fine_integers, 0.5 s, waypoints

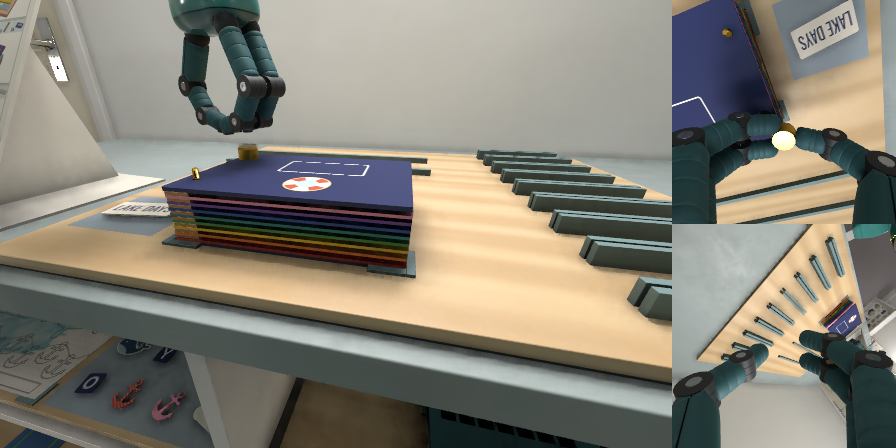R 517 -361 1017, -6 59 -80, -73 52 44, 27, tips 0 -23 145, 12 22 146, -12 21 146. L 447 195 860, 1 0 -100, 36 93 0, 11, tips 0 17 130, 12 -11 130, -12 -12 130. Base. Head 13 25. Camera 180 21 896, 88 21 -42, 23 -97 0
51693,-36074,101657,-11410,25665,8845,2721,0,-2279,14527,1152,2159,14639,-1151,2144,14623,44732,19453,86018,5707,30794,-16,1076,0,1655,12962,1151,-1107,13006,-1151,-1155,13041,0,0,0,2321,4341

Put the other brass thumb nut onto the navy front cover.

51677,-36087,101639,-11411,25670,8842,2682,0,-2290,14502,1152,2168,14634,-1151,2153,14617,37900,16875,85732,5282,30951,-66,0,0,1382,12805,1152,-885,12909,-1151,-928,12909,0,-1,3,2321,4341
